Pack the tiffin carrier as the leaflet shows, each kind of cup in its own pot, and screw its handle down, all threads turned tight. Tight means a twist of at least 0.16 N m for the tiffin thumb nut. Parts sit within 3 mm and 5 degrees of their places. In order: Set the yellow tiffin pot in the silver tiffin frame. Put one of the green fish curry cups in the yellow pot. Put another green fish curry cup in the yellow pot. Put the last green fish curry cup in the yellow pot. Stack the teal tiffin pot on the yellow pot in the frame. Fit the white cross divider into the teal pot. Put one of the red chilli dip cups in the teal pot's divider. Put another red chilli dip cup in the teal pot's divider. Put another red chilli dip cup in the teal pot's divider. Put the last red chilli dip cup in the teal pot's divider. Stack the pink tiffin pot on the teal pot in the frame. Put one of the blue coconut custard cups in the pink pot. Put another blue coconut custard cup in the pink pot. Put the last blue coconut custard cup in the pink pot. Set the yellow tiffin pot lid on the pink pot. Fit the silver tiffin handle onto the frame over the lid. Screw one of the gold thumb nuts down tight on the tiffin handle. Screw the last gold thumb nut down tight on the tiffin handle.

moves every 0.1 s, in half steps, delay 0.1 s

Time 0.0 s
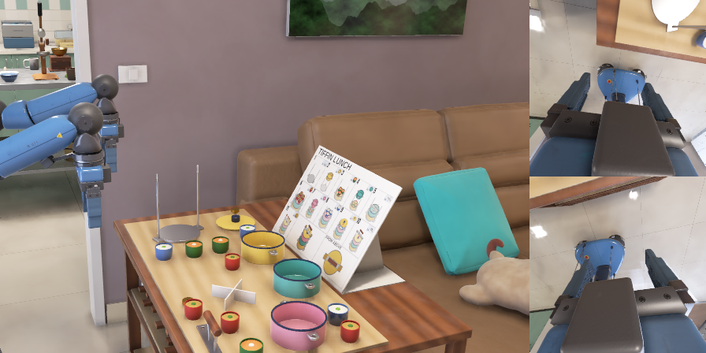C518 R404637578500600500537500407094e330603561 L390636679500600500537500407094e314596665

hold
L504500504
L508498510
L515498517
L521498523
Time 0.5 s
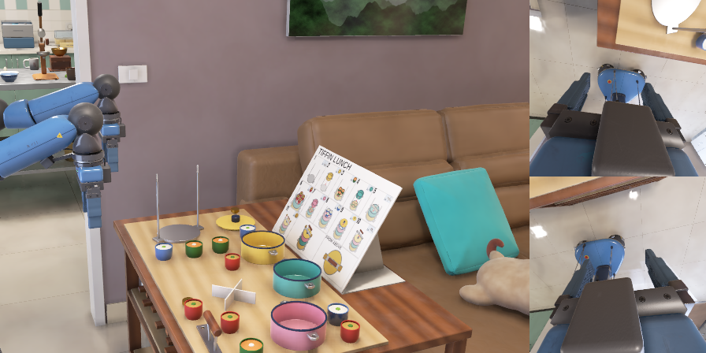C518 R404637578500600500537500407094e330603561 L392636681500600500537500407094e316595666

L521498523
L517498519
L509498512
L502498504
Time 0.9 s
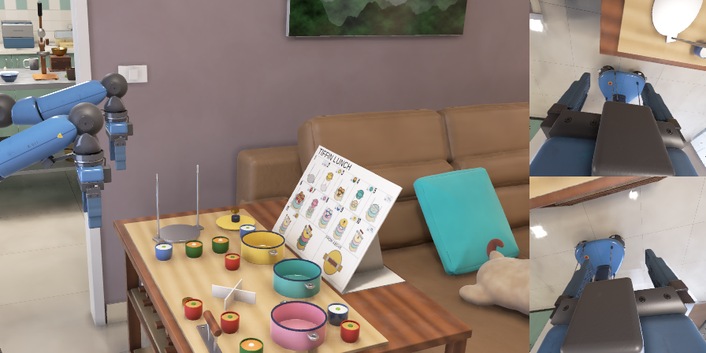C518 R404637578500600500537500407094e330603561 L396636685500600500537500407094e319593668

hold
L500498500
hold
B501499500
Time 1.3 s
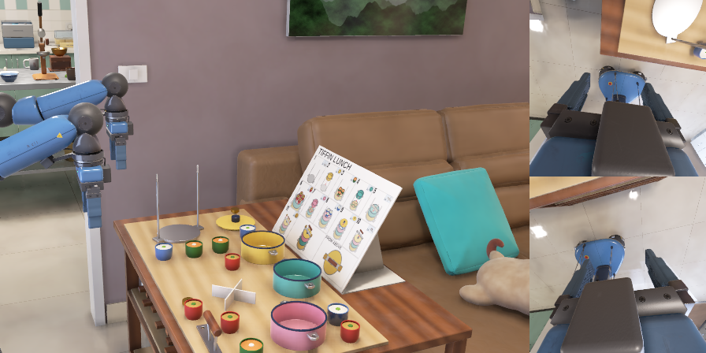C518 R404637578500600500537500407094e330603561 L396636685500600500537500407094e319593668

B504497500
B509495501
B514492501
B518490501
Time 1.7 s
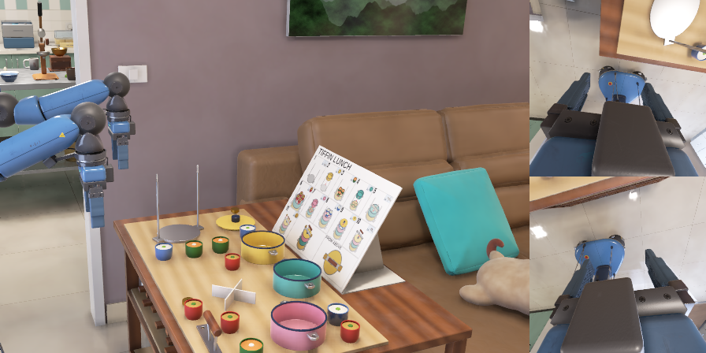C518 R408636578501600500537500407094e335603561 L399635685500600500537500407094e323593667

B521487501
B525485502
B528483502
B530482502
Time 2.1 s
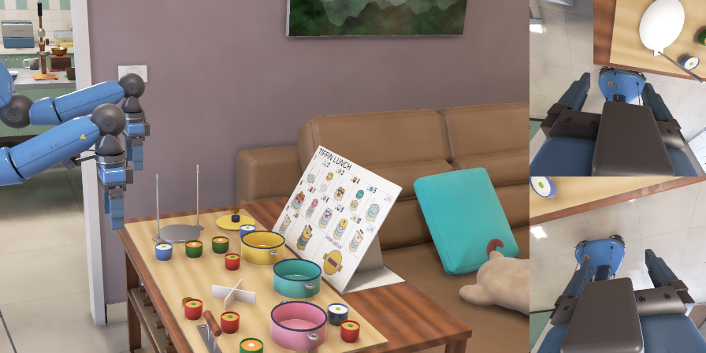C518 R423637576500600500538500407094e347603559 L413636683500600500538500407094e335593665

B532481502
B535480503
B536479503
B536479502
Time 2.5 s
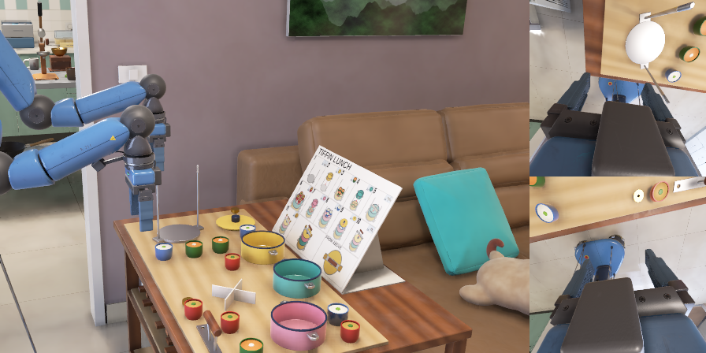C518 R438637575500600500538500408094e364603557 L428636682500600500538500408094e352593663

B535479502
B535479502
B534480502
B532481502
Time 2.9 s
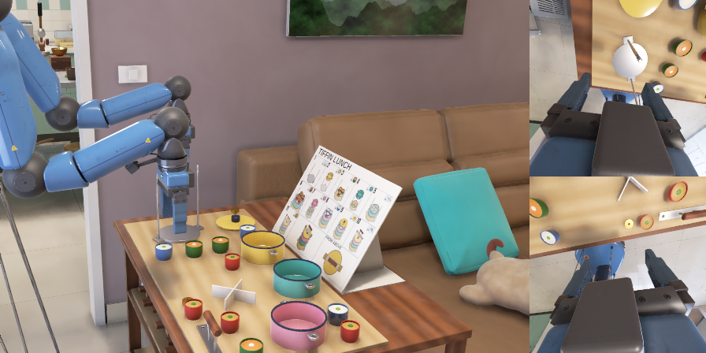C518 R456637573500600500539500408094e382603555 L445636680500600500539500408094e369593661

B529483503
B527484502
B524486501
B520488501
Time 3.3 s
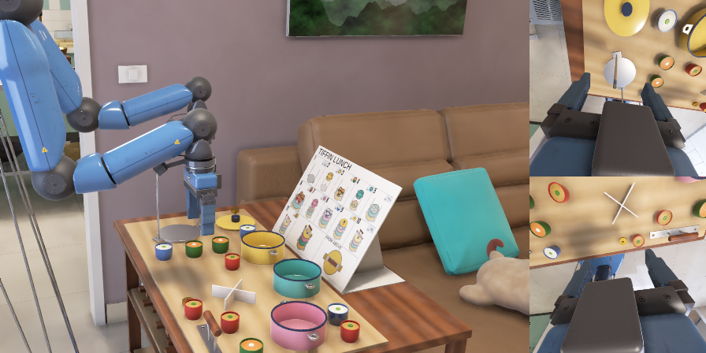C518 R472637572500600500540500408094e396603553 L460636679500600500540500408094e383593659

B516491502
B512493501
B508495500
hold
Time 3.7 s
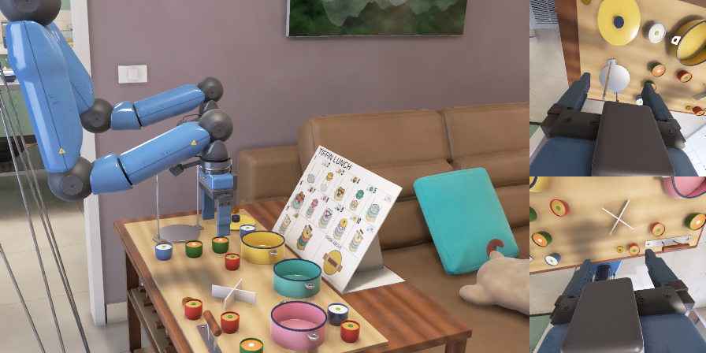C518 R477637571500600500540500408094e403603552 L465636678500600500540500408094e389593659

hold
hold
hold
hold
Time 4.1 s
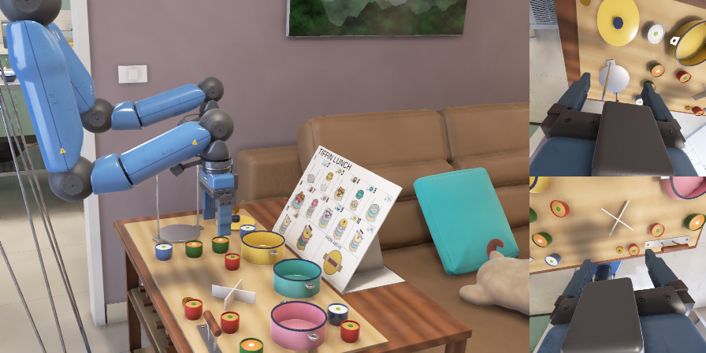C518 R476637571500600500540500408094e403603552 L465636678500600500540500408094e389593659

hold
R504506512500510500460 L494504514
R507514526500520500460 L487506534
R511522548500536500460 L473510561
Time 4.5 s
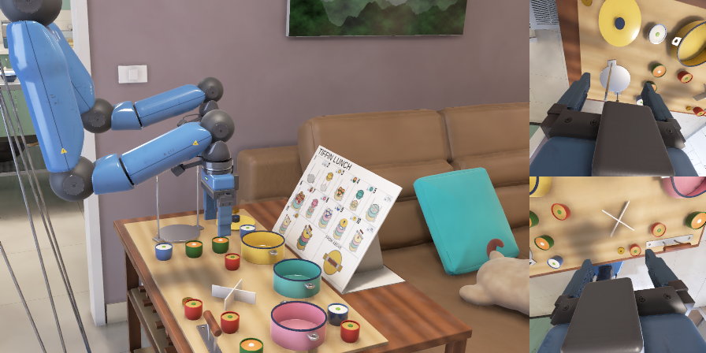C518 R478639575500600500530500404094e404603553 L463637683500600500540500408094e388594660

R515530568500550500500 L464514583
R520536580500558500500 L460516593
R522540582502562500460 L462516587
R522540582502564500460 L469514563
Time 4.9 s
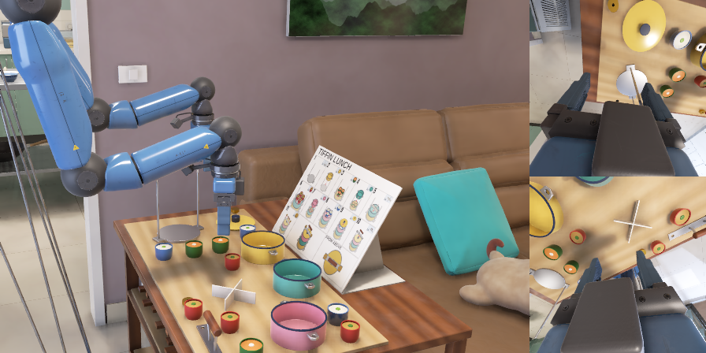C518 R481646590500600499491499400054e410602558 L455640700500600500540500408094e384594666

R522540582502564500465 L477508536
R522540580502564498500 L488502514
R520538580502564498500
R520538582502564500500 L500498500
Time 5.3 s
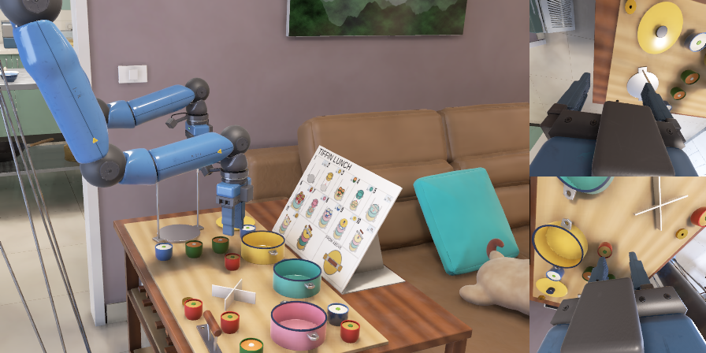C518 R486655608500600500446500416026e418598566 L452641705500600500540500408094e383595667

R522540582502564500500
R522538580500560500500
R520534574500556498500
R515524554502542498500
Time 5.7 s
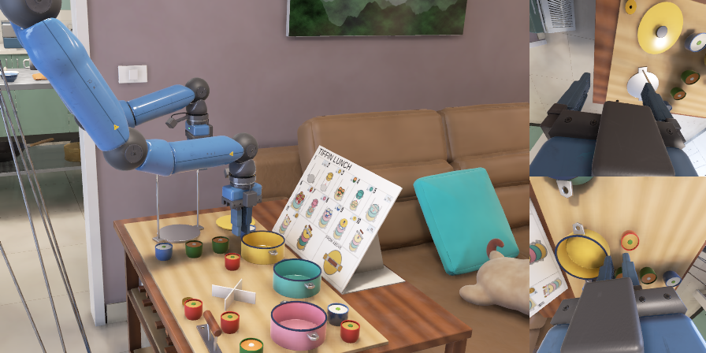C518 R491664627500600499412499452019e428591578 L453641705500600500540500408094e383595667

R509514532502526500500
R504506516502512500500
R502502506502504498500
hold
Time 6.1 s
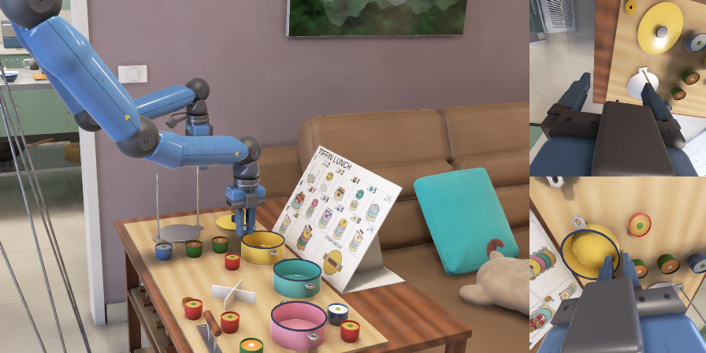C518 R492666630500600500408500460019e431588582 L452641705500600500540500408094e383595667

R500498500500500500500
hold
hold
R498508500
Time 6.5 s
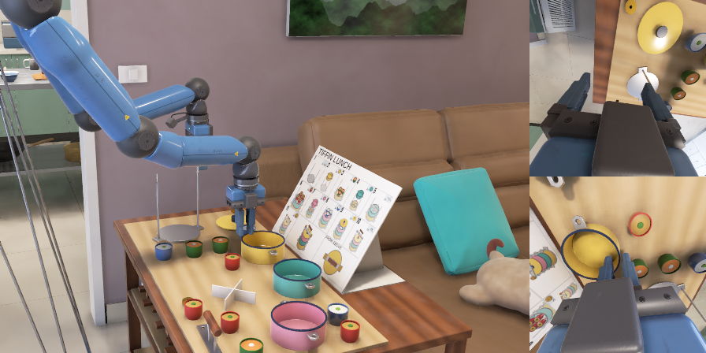C518 R492666630500600500408500460019e431588582 L452641705500600500540500408094e383595667

R496518500
R496528500500502500500
R498534500
R498534500
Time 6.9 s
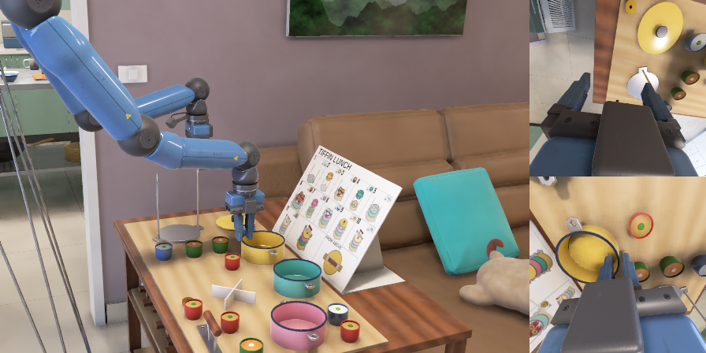C518 R491672630500600500408500461019e432586583 L452641705500600500540500408094e383595667

R500530500
R500520500
R500512500
R500506500
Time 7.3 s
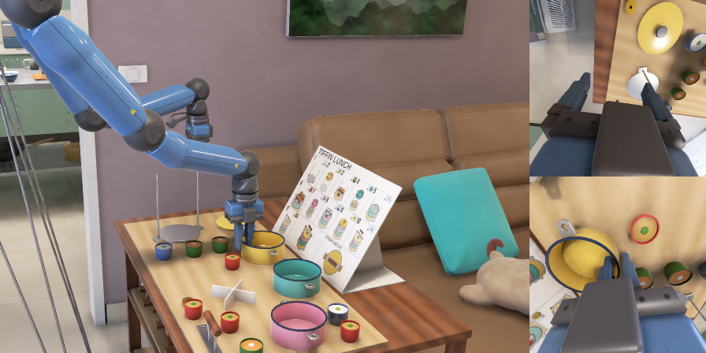C518 R491677630500600500408500461019e435584585 L453641705500600500540500408094e383595667

hold
hold
R500498500500500500481
hold
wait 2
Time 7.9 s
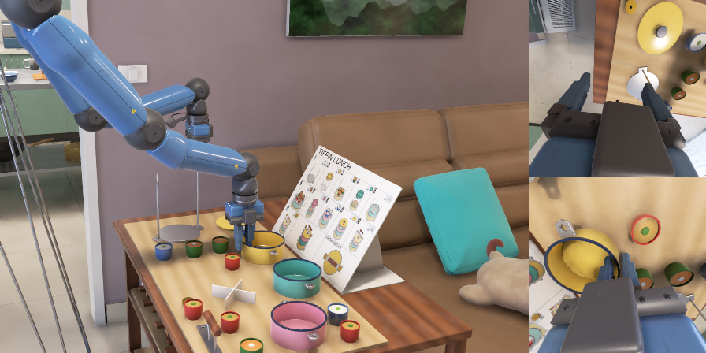C518 R491677630500600500408500461006e435584585 L452641705500600500540500408094e383595667

hold
hold
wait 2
R500488500
R498474500
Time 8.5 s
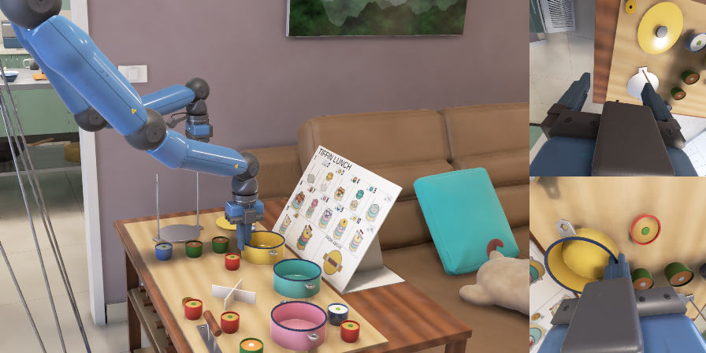C518 R491677630500600500408500461004e434584585 L452641705500600500540500408094e383595667

R496454502500494500500
R490440504500486500500
R480440510500472498500
R470448515500458500500
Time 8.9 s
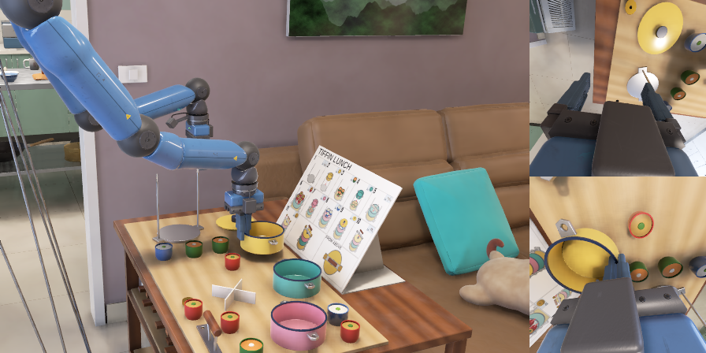C518 R489665631500600500413500451004e429589581 L453641705500600500540500408094e383595667

R464456519500446500500
R462458523500442500500
R460460523500440500500
R460460521500440500500
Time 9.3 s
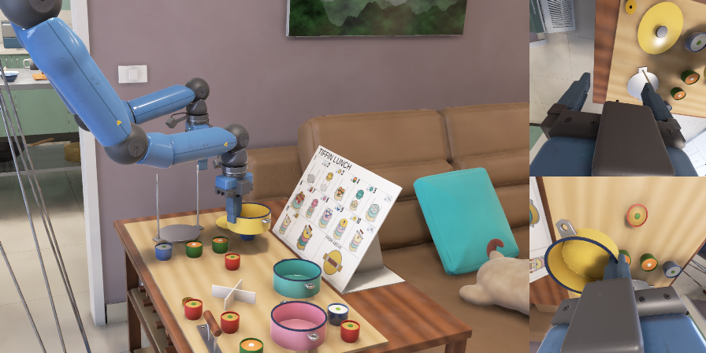C518 R481655636500600500442500419004e423592581 L453641705500600500540500408094e383595667

R460462521500440500500
R460460523500440500500
R460460523500440500500
R460460523500440500500
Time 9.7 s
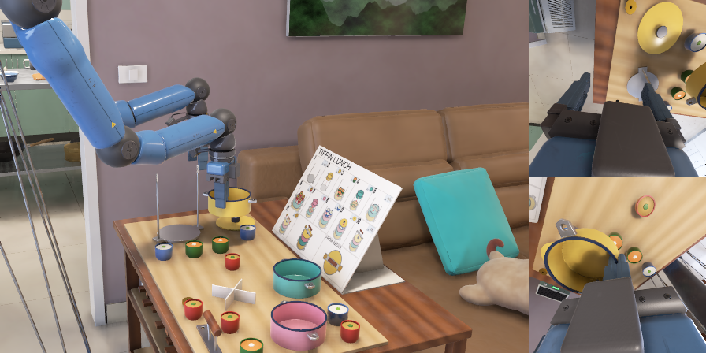C518 R473648640500600500479500402004e419593581 L452641705500600500540500408094e383595667

R460460521500440500500
R460462523500440500500
R461464527500440502500
R463466529500442502500
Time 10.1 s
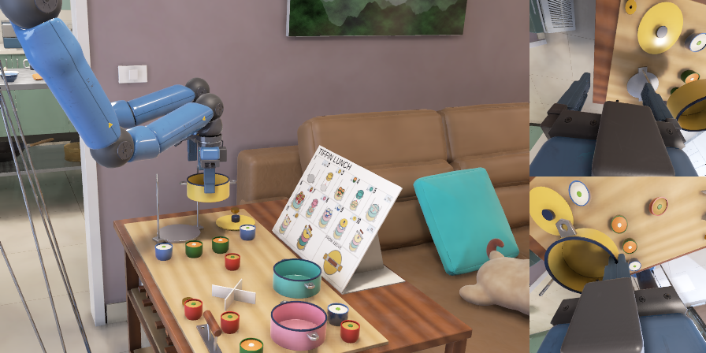C518 R465640645500600500525500403004e416594583 L452641705500600500540500408094e383595667

R465468533502444500500
R469474533502448500500
R479482524500462500500
R484488514500476500500
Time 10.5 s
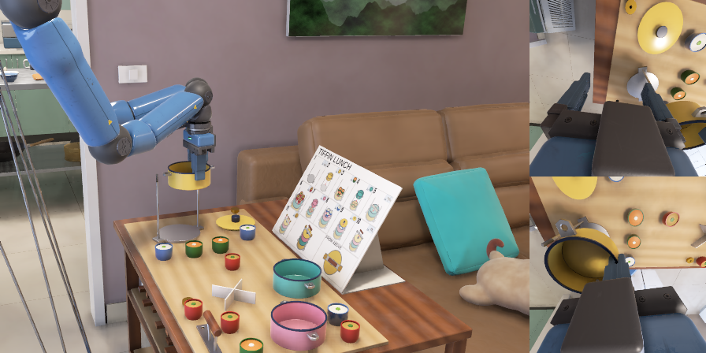C518 R457634652500600500561500421004e414592587 L452641705500600500540500408094e383595667

R492494506
R498496502502496502500
R500498500
R500498500500500500500
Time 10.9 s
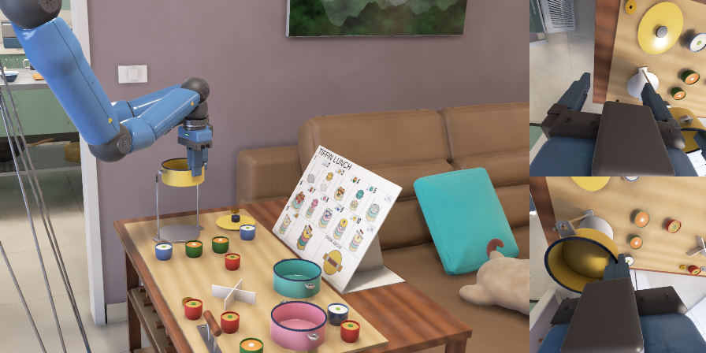C518 R456632653500600500567501426004e414592587 L452641705500600500540500408094e383595667

hold
hold
hold
R496500504
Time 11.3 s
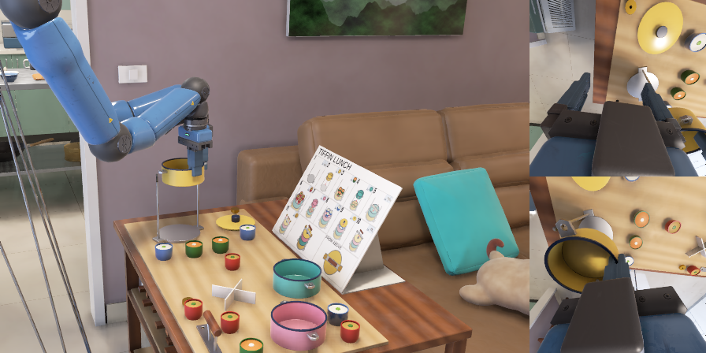C518 R456632653500600500567500426004e414592588 L452641705500600500540500408094e383595667

R492500508
R486500512502500502500
R482502516
R482506516
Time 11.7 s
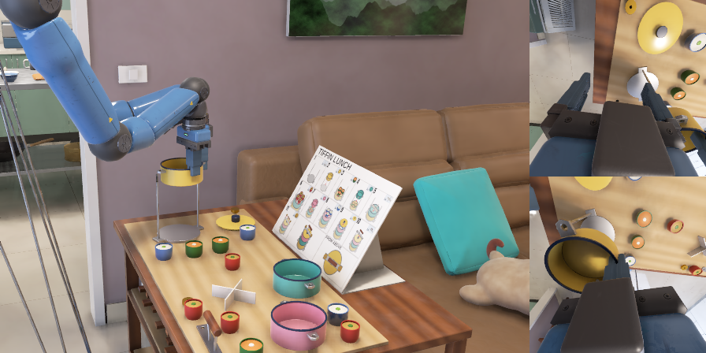C518 R454633655499600501567501426004e414592589 L453641705500600500540500408094e383595667

R486510512
R494516506
R498524500
R500540498
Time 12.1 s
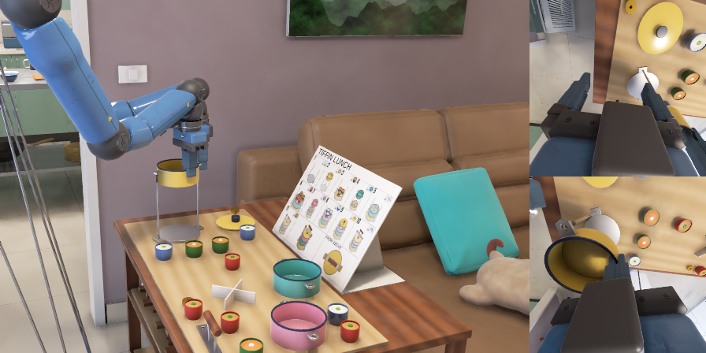C518 R452636658499600501567501426004e413592589 L452641705500600500540500408094e383595667

R500556500
R500568500
R500576500
R500580500
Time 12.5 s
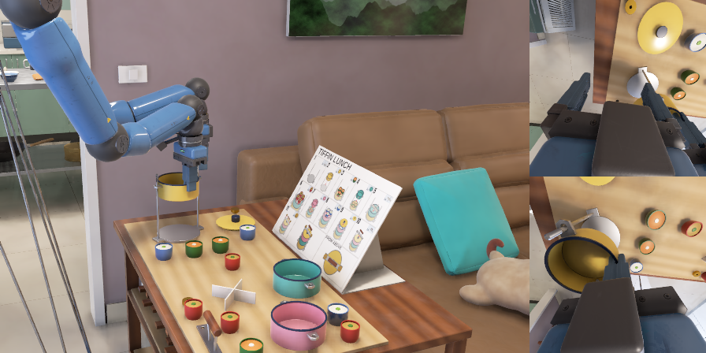C518 R452652658499600500567501426004e412592588 L452641705500600500540500408094e383595667

R500580500
R500574500
R500568500
R498554500
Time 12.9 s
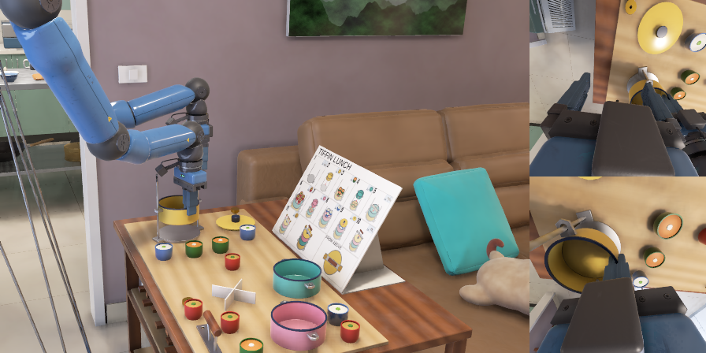C518 R452667658499600500567501426004e414591590 L452641705500600500540500408094e383595667

R498538500
R500520500
R500510500500500500514
R500504500
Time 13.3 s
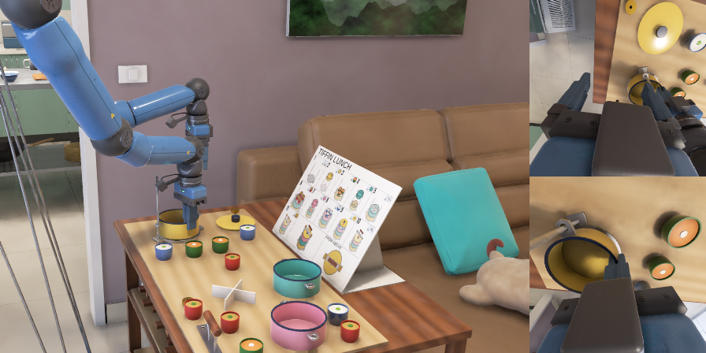C518 R452675658499600500567501426004e415590592 L452641705500600500540500408094e383595667

hold
hold
hold
hold
